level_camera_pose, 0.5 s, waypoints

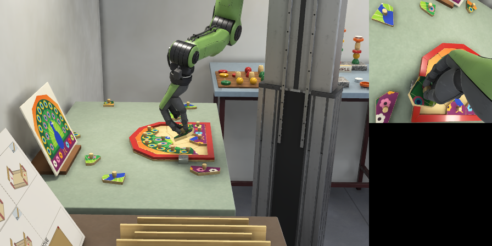R -1 509 1384, 45 88 -12, -80 46 38, 3, tips 15 40 125, 24 60 126, 6 55 124, -11 42 57. Base. Camera 1404, 0 34 94, 100 -1 0
R500627596545588488420546538003t500500500i500500500m500500500r500500500 B500500500

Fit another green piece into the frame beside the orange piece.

R500627597545589488421546541000t503505498i499494498m501500500r501499501
